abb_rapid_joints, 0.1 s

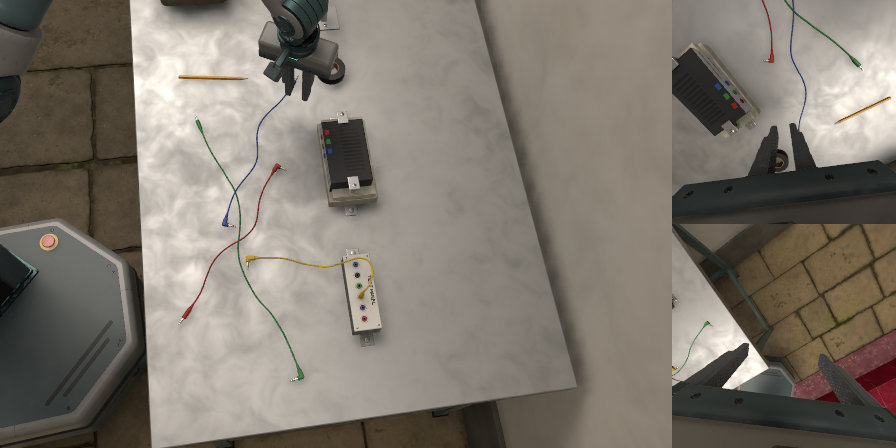R joints 105 17 -90 71 -78 99 -125, 693 -76 213, 0 0 -100, 0 -100 0, 128. L joints -9 129 -27 110 -62 49 -73, 399 629 82, -2 7 -100, -97 -23 0, 22. Torso joints 590. Camera 748 30 1179, -12 35 -93, 85 53 8
T_ROB_R: MoveAbsJ [105.1,16.9,-89.9,71.3,-77.7,98.8,-124.6], vmax, fine, tool0;
T_ROB_R: g_MoveTo 128.0;
T_ROB_L: MoveAbsJ [-8.6,128.8,-27.2,110.4,-62.0,48.7,-72.6], vmax, fine, tool0;
T_ROB_L: g_MoveTo 21.8;
Set_torso [590.4];

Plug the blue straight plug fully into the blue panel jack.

T_ROB_R: MoveAbsJ [105.1,16.8,-89.9,71.2,-77.7,98.8,-124.6], vmax, fine, tool0;
T_ROB_L: MoveAbsJ [-10.6,131.3,-33.7,115.4,-75.8,40.9,-70.3], vmax, fine, tool0;
